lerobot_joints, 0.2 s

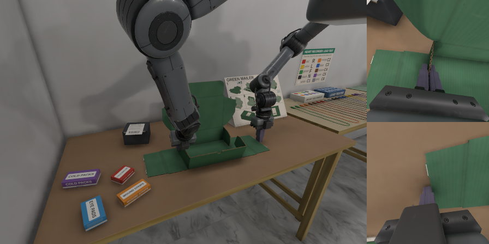R joints 50 20 -114 92 -54 -38 -2, 247 -92 12, -1 -3 -100, 34 94 -4, 0. L joints 36 59 -101 94 9 -22 -109, 404 293 44, 54 -23 -81, -39 -92 0, 7. Torso joints 619. Base. Camera -126 684 461, 72 -56 -41, -62 -78 -1
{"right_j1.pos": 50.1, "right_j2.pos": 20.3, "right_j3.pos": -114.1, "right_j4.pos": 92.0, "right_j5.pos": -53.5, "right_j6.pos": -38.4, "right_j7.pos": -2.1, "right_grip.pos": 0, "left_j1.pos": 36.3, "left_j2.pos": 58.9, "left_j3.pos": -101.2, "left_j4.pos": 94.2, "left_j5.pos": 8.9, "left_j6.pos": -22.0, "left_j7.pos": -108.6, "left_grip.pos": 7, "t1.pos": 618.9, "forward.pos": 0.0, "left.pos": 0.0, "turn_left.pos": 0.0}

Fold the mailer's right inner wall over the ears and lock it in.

{"right_j1.pos": 50.0, "right_j2.pos": 19.3, "right_j3.pos": -113.6, "right_j4.pos": 91.2, "right_j5.pos": -53.9, "right_j6.pos": -38.3, "right_j7.pos": -1.8, "right_grip.pos": 1, "left_j1.pos": 35.3, "left_j2.pos": 58.1, "left_j3.pos": -101.6, "left_j4.pos": 93.1, "left_j5.pos": 10.9, "left_j6.pos": -21.5, "left_j7.pos": -109.3, "left_grip.pos": 5, "t1.pos": 617.7, "forward.pos": 0.0, "left.pos": 0.1, "turn_left.pos": 0.0}
